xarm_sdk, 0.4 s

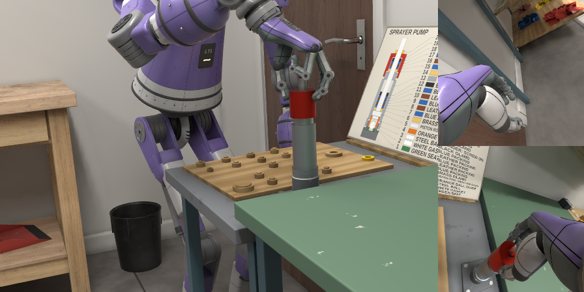R 649 -248 976, 0 0 -100, 85 52 0, 40, tips 15 19 124, 24 74 126, 6 73 125, -10 43 55. L 197 276 435, 0 0 -100, -100 1 0, 34, tips 15 -22 124, 21 -72 125, 4 -71 126, -12 -72 122. Base. Camera 1365 -990 1121, -78 59 -22, 62 78 -7
right.set_servo_cartesian([649.1, -247.8, 976.3, 179.9, 0.1, 121.6])
right.set_gripper_position(355)
right.move_thumb(14.7, 18.7, 124.3)
right.move_index(23.7, 74.2, 125.7)
right.move_middle(6.1, 73.4, 125.3)
right.move_ring(-10.0, 42.8, 55.5)
left.set_servo_cartesian([197.1, 276.4, 434.6, 180.0, 0.0, -90.3])
left.set_gripper_position(303)
left.move_thumb(15.2, -22.3, 124.4)
left.move_index(21.0, -71.8, 125.3)
left.move_middle(4.1, -71.4, 125.6)
left.move_ring(-12.4, -72.1, 121.6)
base.move(0.0, 0.0, 0.0)

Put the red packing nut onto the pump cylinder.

right.set_servo_cartesian([649.0, -247.8, 975.7, 180.2, -0.2, 75.3])
right.set_gripper_position(223)
right.move_thumb(16.2, 36.6, 120.5)
right.move_index(22.5, 65.0, 124.2)
right.move_middle(6.0, 65.1, 123.0)
right.move_ring(-10.0, 42.8, 55.4)
left.set_gripper_position(305)
left.move_thumb(14.8, -22.5, 124.9)
left.move_index(20.9, -71.2, 125.4)
left.move_middle(4.1, -71.5, 125.6)
left.move_ring(-12.5, -72.5, 121.7)
base.move(-0.1, -0.1, 0.0)
